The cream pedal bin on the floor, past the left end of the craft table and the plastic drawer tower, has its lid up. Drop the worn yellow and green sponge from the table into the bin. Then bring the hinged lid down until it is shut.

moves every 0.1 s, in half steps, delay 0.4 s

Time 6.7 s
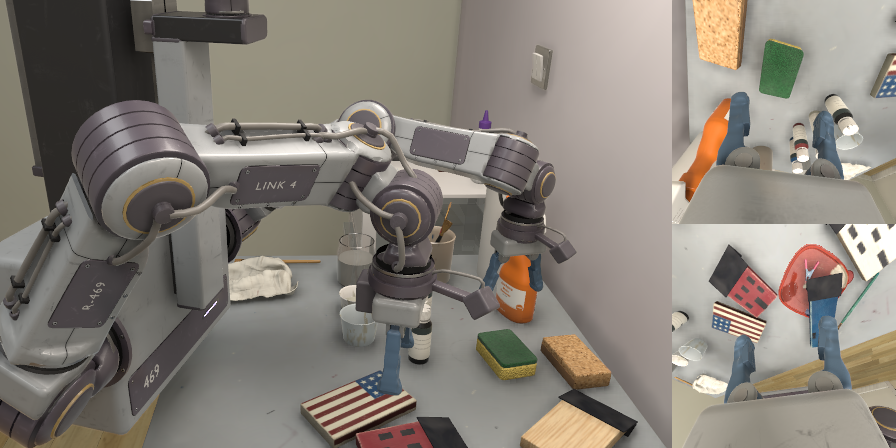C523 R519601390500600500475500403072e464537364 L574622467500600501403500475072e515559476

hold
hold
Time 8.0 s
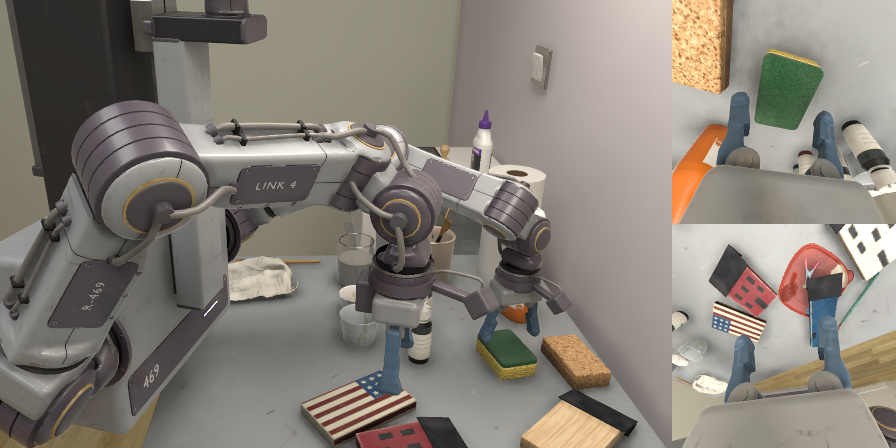C523 R519602390500600500475500403072e464537364 L575643467500600500403500474072e520570481

hold
hold
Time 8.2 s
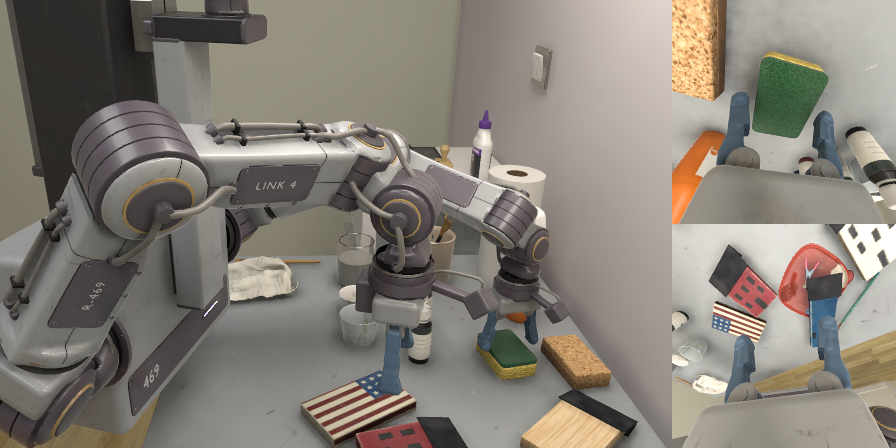C523 R519602390500600500475500403072e464537364 L575646467500600500403500474072e521572481

L500502500500500500470
hold
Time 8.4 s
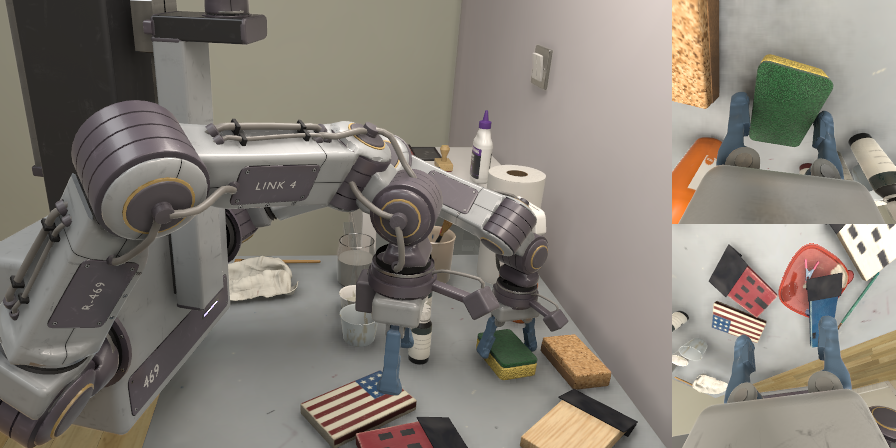C523 R519602390500600500475500403072e464537364 L575650467500600500403500474072e522574481

hold
hold
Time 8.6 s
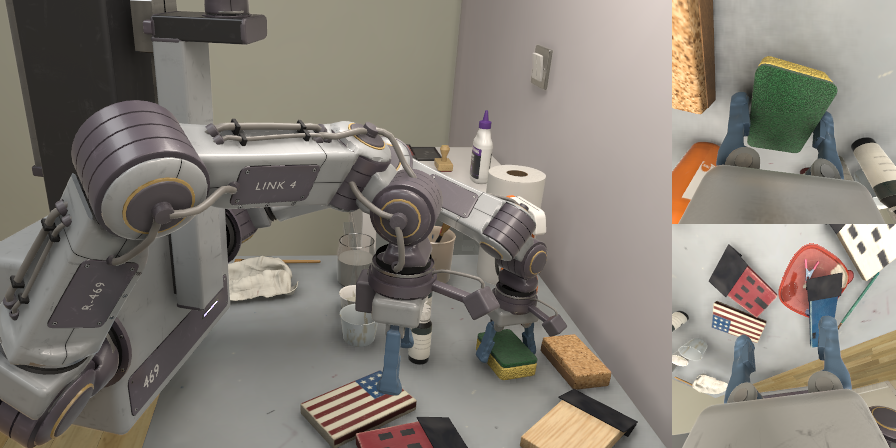C523 R519602390500600500475500403072e464537364 L575651467500600500403500474072e522575481

hold
hold
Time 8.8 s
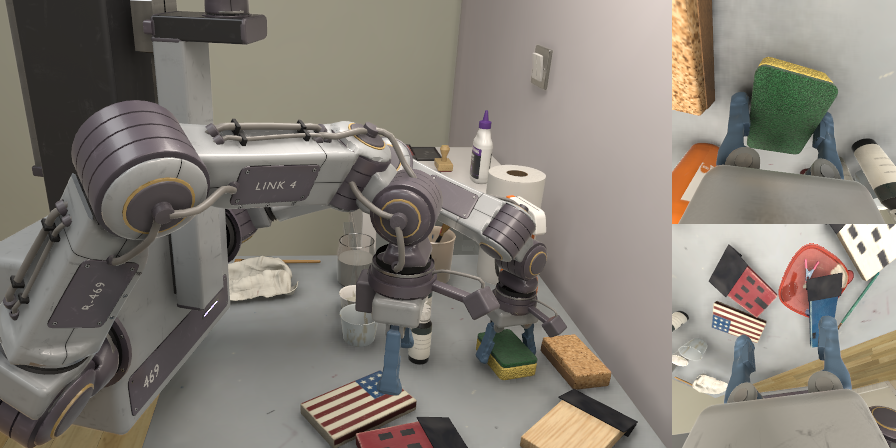C523 R519602390500600500475500403072e464537364 L575652467500600500403500474072e522575482

hold
L500502500500500500496
